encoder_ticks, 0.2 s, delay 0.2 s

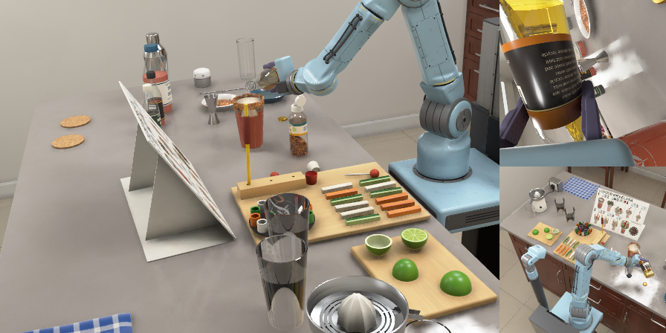R joints -25 16 -37 130 -121 51 44, 502 -199 129, 46 -82 -34, -15 30 -94, 60. Torso joints 456. Base. Camera 930 1490 714, -18 -89 -43, -97 23 -8
1764,2225,1632,3525,674,2626,2544,60,456,0,0,2048

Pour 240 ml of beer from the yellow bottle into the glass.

1763,2225,1631,3526,672,2629,2543,45,456,0,0,2048
